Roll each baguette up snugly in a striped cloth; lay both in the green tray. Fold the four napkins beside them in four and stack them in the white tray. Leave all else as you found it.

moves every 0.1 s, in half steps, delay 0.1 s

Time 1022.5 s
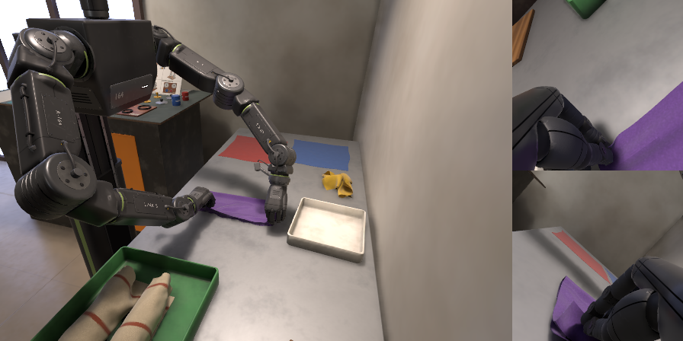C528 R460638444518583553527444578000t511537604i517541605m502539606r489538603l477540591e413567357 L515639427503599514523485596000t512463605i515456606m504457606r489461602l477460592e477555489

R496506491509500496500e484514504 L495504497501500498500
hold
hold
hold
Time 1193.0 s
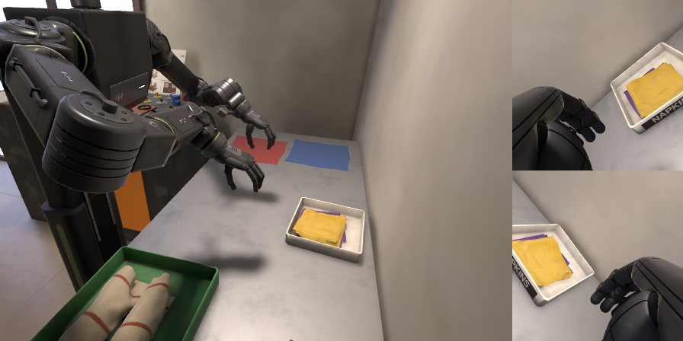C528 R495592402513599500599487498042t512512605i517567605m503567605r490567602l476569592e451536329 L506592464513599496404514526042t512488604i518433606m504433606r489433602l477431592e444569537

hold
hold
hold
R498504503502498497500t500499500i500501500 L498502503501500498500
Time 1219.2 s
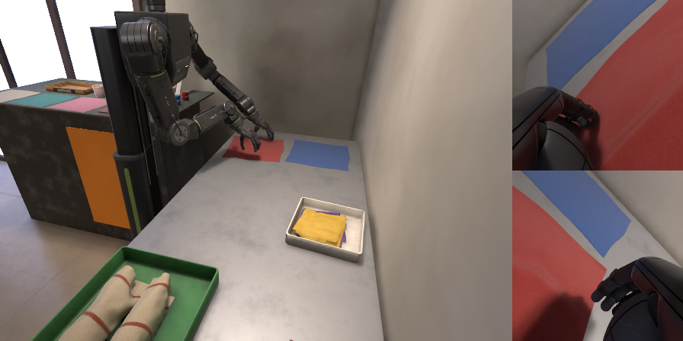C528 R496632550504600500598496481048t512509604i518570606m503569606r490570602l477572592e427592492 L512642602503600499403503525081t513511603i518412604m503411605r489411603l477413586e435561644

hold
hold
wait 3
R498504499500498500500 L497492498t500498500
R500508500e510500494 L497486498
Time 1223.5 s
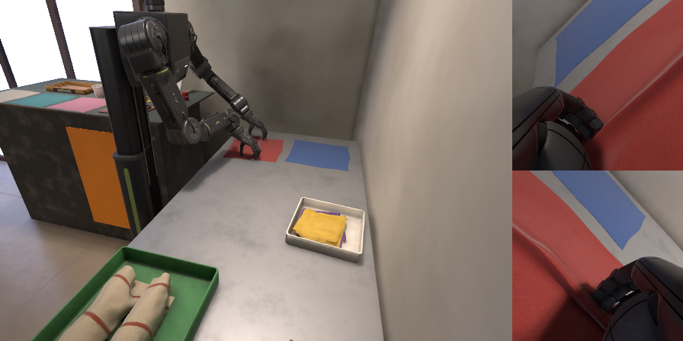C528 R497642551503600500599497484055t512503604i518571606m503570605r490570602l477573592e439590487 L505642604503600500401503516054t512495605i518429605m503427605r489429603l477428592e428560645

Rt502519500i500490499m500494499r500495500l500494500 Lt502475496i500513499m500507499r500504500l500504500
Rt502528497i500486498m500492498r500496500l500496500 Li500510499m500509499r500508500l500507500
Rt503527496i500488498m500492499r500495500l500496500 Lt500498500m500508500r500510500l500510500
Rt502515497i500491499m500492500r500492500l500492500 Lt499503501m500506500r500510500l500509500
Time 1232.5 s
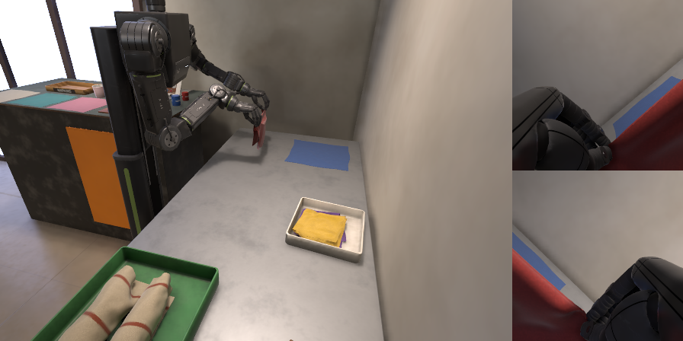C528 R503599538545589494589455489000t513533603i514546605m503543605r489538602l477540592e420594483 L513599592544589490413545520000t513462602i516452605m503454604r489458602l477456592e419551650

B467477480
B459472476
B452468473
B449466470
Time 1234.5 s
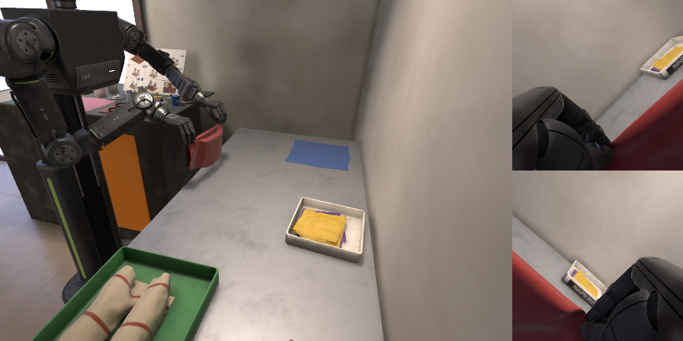C528 R445598486543589485584454470000t513533603i514546605m503543605r489538602l477540592e352594452 L466598537541589481419545538000t513462602i516452605m503454604r489458602l477456592e388552615

R502502445501494503500 L494500450501494503500
R503500432501494503500 L493500438501494503500
R505500424501492503500 L493498429501494503500
R507498421501492503500 L493500426501492503500
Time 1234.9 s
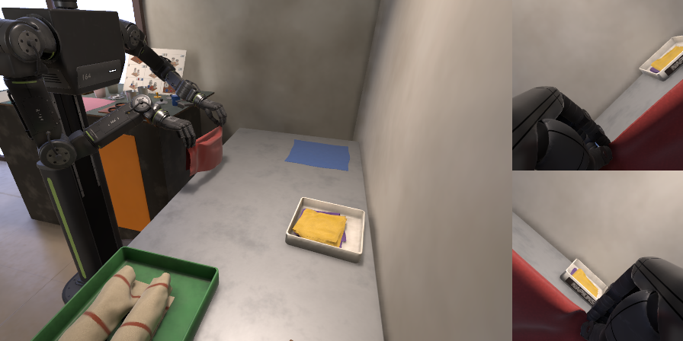C528 R446599479542590487586456473000t513533603i514546605m503543605r489538602l477540592e349594448 L465599530540590482418544536000t513462602i516452605m503454604r489458602l477456592e389559610

R507498421501492503500 L492500423501492503500
R507498418501492503500 L492500423501492503500
R506500420501492503500 L493500426501492503500
R505500424501494503500e498488429 L493500429501494503500
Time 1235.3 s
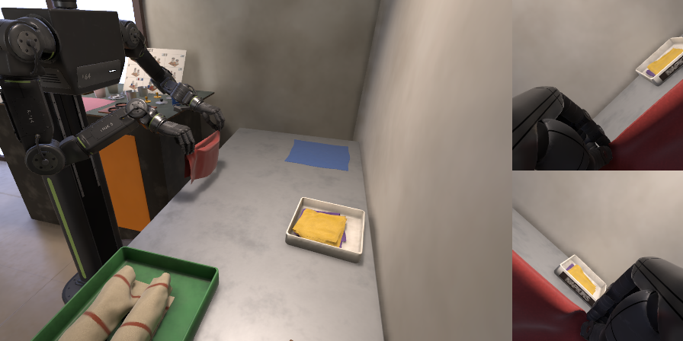C528 R448599466541591489588458477000t513533603i514546605m503543605r489538602l477540592e348594437 L465599518539591485415542532000t513462602i516452605m503454604r489458602l477456592e391572599

R505498433501494503500 L493498438501494503500
R505498445 L494498448
R504498458499496502500 L495498462500496500500
R500500472 L495500474e509514473
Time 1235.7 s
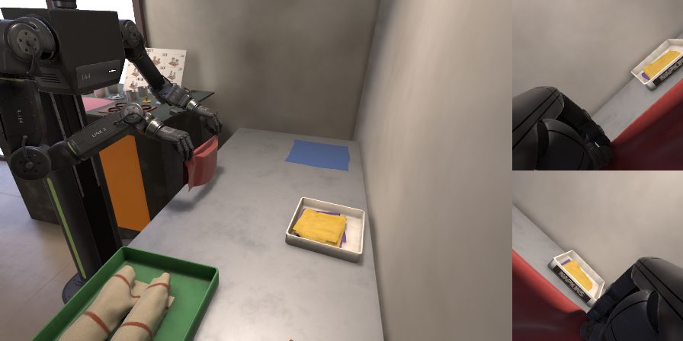C528 R449599454540591491589459480000t513533603i514546605m503543605r489538602l477540592e348592426 L464599507538591487413541529000t513462602i516452605m503454604r489458602l477456592e393580587

R500498484500498500500 L496500486500498500500
hold
L498498499
hold
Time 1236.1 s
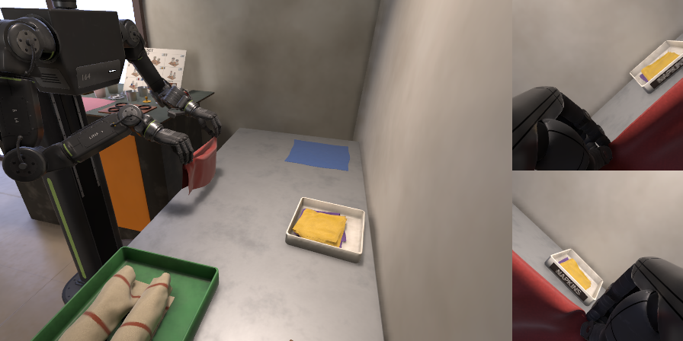C528 R450599451540591492589459481000t513533603i514546605m503543605r489538602l477540592e348591423 L463599503538591487413540528000t513462602i516452605m503454604r489458602l477456592e394582583

hold
R496500500
hold
hold
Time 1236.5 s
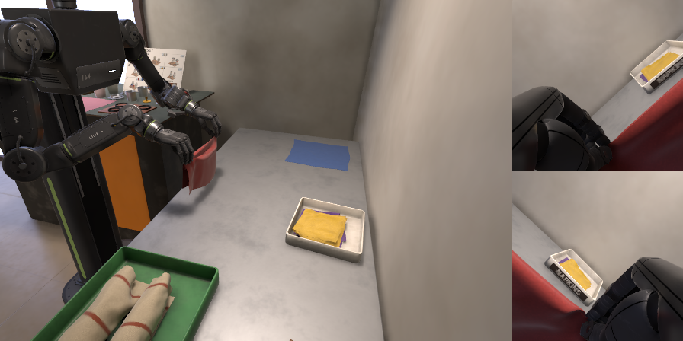C528 R450599451540591492589459481000t513533603i514546605m503543605r489538602l477540592e348591423 L463599503538591487413540528000t513462602i516452605m503454604r489458602l477456592e395582583

L499500502
hold
hold
hold
L497498501
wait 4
R498502499 L497502501
R498508499 L497508501
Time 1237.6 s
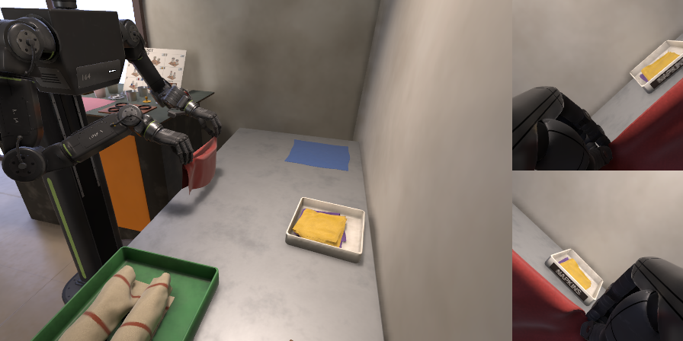C528 R449599451540591492589459481000t513533603i514546605m503543605r489538602l477540592e348591423 L463599503538591487413540528000t513462602i516452605m503454604r489458602l477456592e394582584

R497516501 L497516501
R496524500 L497522501
R495532501 L495530501
R492538502 L492538502
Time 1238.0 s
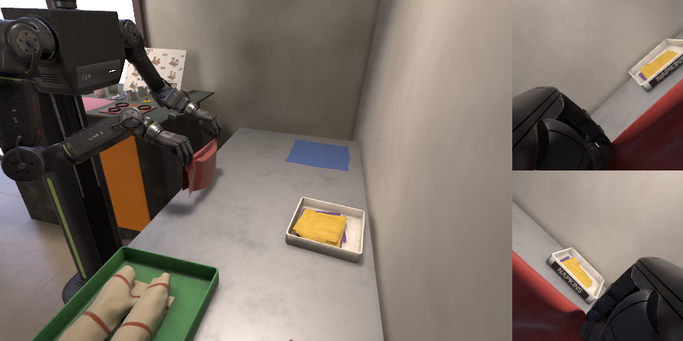C528 R449602451540591492589459481000t513533603i514546605m503543605r489538602l477540592e347591423 L463602504538591487413540528000t513462602i516452605m503454604r489458602l477456592e393582584

R487542502 L486542504
R482544503502500501500 L481542505
R474540505501500503500 L475540506502500501500
R468538507 L470536508
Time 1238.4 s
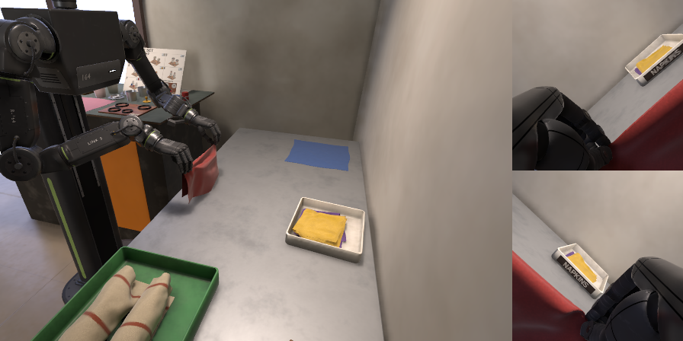C528 R448608451540591492590460481000t513533603i514546605m503543605r489538602l477540592e343591424 L462608504538591487413540528000t513462602i516452605m503454604r489458602l477456592e390583584

R462530510501500503500 L462532510502500504500
R456526511501500505500 L456526511501500505500
R452522511e463494499 L451522513501500505500
R451518513501500505500e464494498 L451518513501500505500
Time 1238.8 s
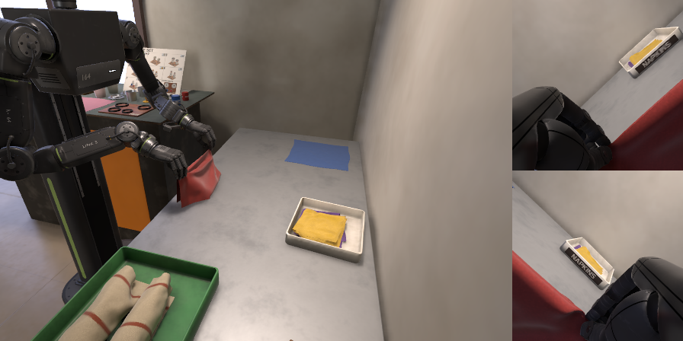C528 R442614453538592492590462481000t513533603i514546605m503543605r489538602l477540592e338591425 L456614505537592488412539529000t513462602i516452605m503454604r489458602l477456592e385583585

R449514512501500505500e463492499 L450514514501500505500e474492520
R448510513500500507500e462492501 L448510513503500506500e476490521
R448508513500500507500e462492501 L450508514503500506500
R451508513500500507500 L451506513503500506500
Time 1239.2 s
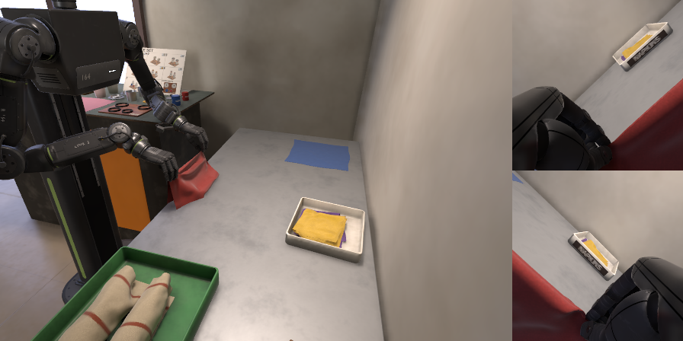C528 R434617455535594493592465481000t513533603i514546605m503543605r489538602l477540592e331590425 L448617508534594489411535529000t513462602i516452605m503454604r489458602l477456592e380582588

R457506510501500505500 L456506511
R465504507501500505500 L464504509502500504500
R474502505 L475502506
R482500503 L484502504501500503500
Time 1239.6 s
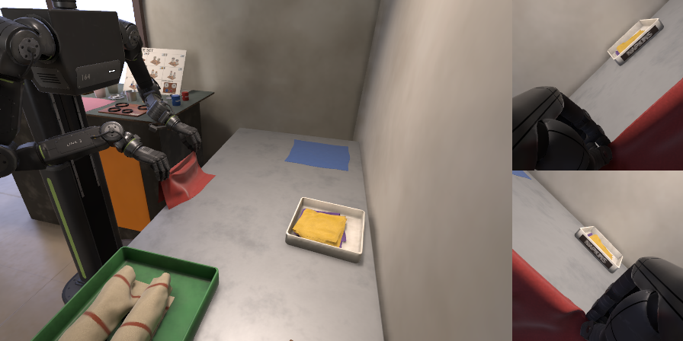C528 R426618457531595494593468481000t513533603i514546605m503543605r489538602l477540592e326589425 L440618510531595490410532529000t513462602i516452605m503454604r489458602l477456592e376581591

L489500503
L495500501
R497500501
hold
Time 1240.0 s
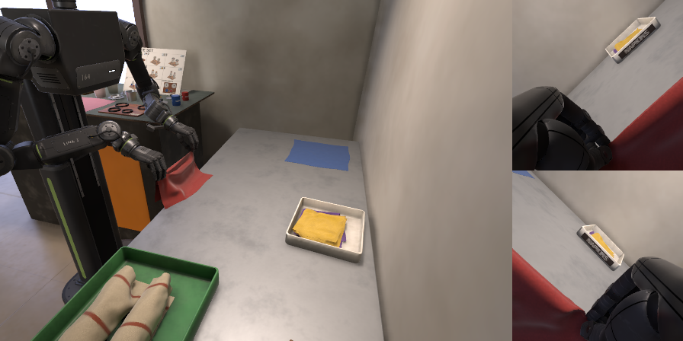C528 R424618457530595494593469481000t513533603i514546605m503543605r489538602l477540592e324588426 L438618510530595490410531529000t513462602i516452605m503454604r489458602l477456592e374580591

R498500499
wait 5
R500502500 L500502500
R500506500499500497500 L500506500499500497500
R500512500500500496500 L500512500499500495500
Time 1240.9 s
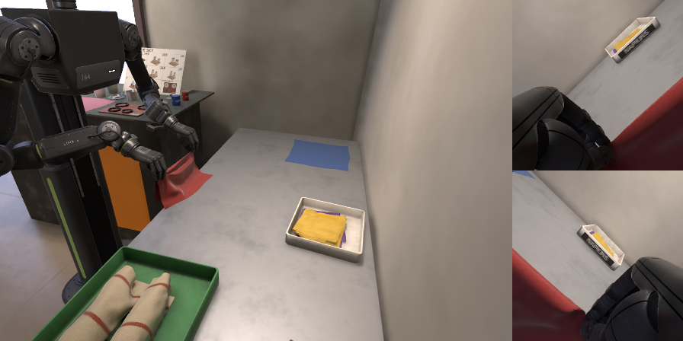C528 R424619458530595494593469481000t513533603i514546605m503543605r489538602l477540592e324588426 L438619510530595490410531529000t513462602i516452605m503454604r489458602l477456592e374580591

R501520498500500493500 L500518500497500494500
R501526498499500490500 L500526500498500492500
R501532498497500489500 L503532499497500489500
R503536499498500487500 L504538498495500488500
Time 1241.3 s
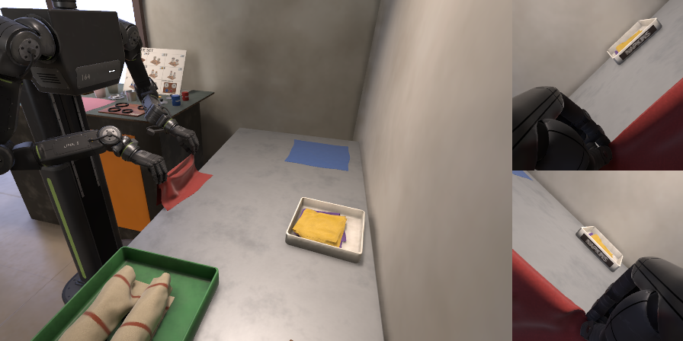C528 R425622457534594493592465481000t513533603i514546605m503543605r489538602l477540592e323588426 L439622510534594489411535529000t513462602i516452605m503454604r489458602l477456592e373581591

R505538499496500486500 L505540499495500488500
R509540496498500487500 L508540498495500488500e489508487
R512540495497500489500 L513538498497500489500
R515538495498500492500e511506509 L516536496498500492500
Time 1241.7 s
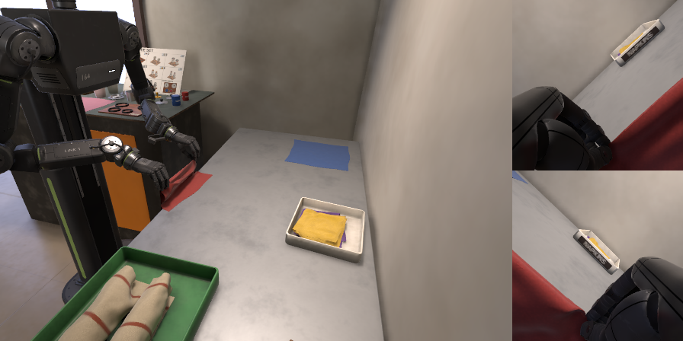C528 R426628457541591492589458481000t513533603i514546605m503543605r489538602l477540592e322588429 L440629510540591487414542528000t513462602i516452605m503454604r489458602l477456592e370582589

R520534493500500493500 L521534496497500494500
R524530491 L525532494
R528528491499500497500 L527528493499500497500
R528524491 L530524492
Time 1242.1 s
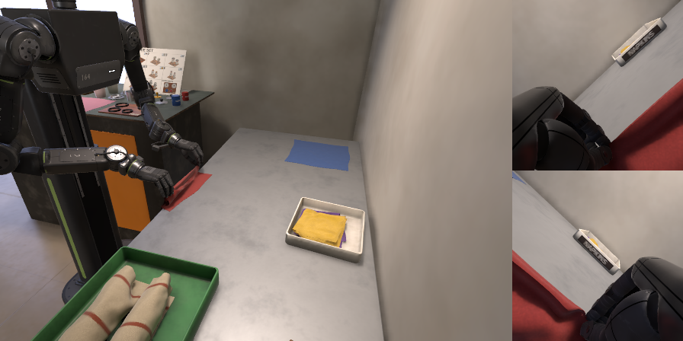C528 R430634456545589491587454482000t513533603i514546605m503543605r489538602l477540592e324589430 L444634509543589486415546527000t513462602i516452605m503454604r489458602l477456592e370584585

R528520491499500502500 L530520492502500501500
R526516492501500503500 L527516493
R523512493 L522512494501500503500
R517508494501500503500 L516508496501500503500
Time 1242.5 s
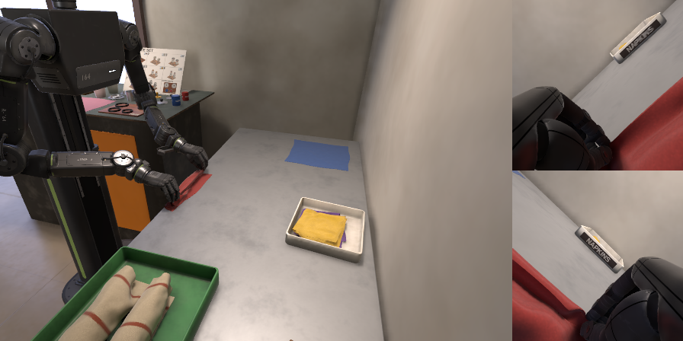C528 R435638455544589491587455482000t513533603i514546605m503543605r489538602l477540592e328591431 L449638507543589486415545528000t514462602i516452605m503454604r489458602l477456592e373586582

R510506494 L511506497
hold
R501502498
hold
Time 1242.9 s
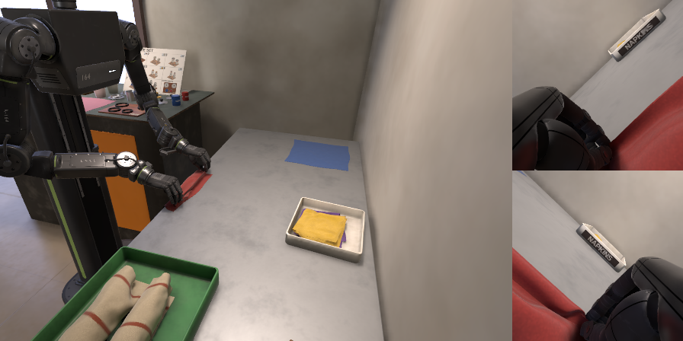C528 R437639454543590491588456482000t513533603i514546605m503543605r489538602l477540592e331591431 L451639507542590486415544528000t514462602i516452605m503454604r489458602l477456592e375587581

hold
hold
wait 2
R500500500 L502500501
R503500499 L505500499
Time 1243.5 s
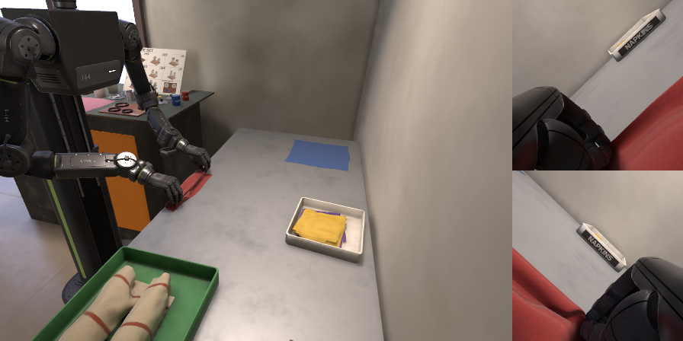C528 R437639454543590491588456482000t513533603i514546605m503543605r489538602l477540592e331591431 L451639507542590486415544528000t514462602i516452605m503454604r489458602l477456592e375587581

R508500498 L508500498
R515500495 L514500496
R518500492 L517500494
R520500493 L522500494
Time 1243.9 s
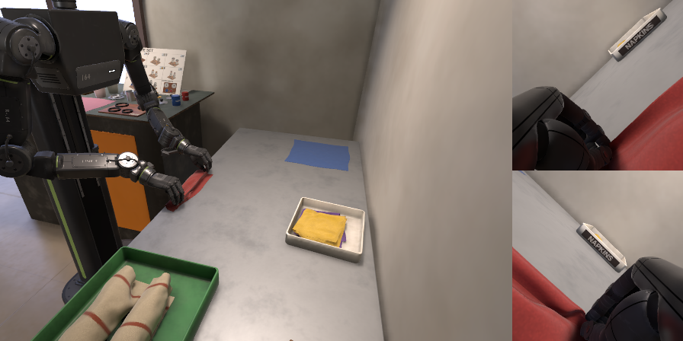C528 R439639454543590491588456482000t513533603i514546605m503543605r489538602l477540592e332592431 L453639506542590486415544528000t514462602i516452605m503454604r489458602l477456592e376587580

R520502493 L520500493
R517502494 L519500495
R515500495 L513500498
R509498496 L508500498
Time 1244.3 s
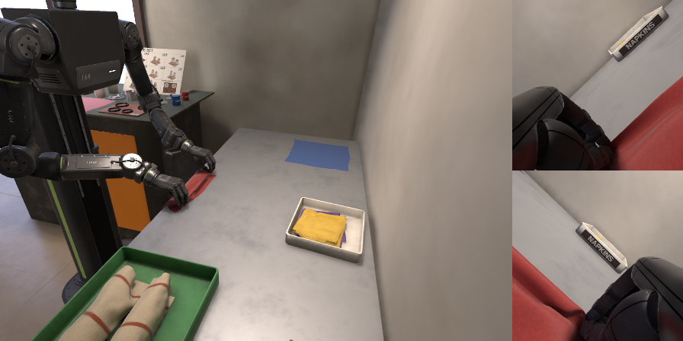C528 R442640453543590491588456482000t513533603i514546605m503543605r489538602l477540592e335592431 L456639505542590486415544528000t514462602i516452605m503454604r489458602l477456592e378588579

hold
hold
R498500499 L500498500
hold
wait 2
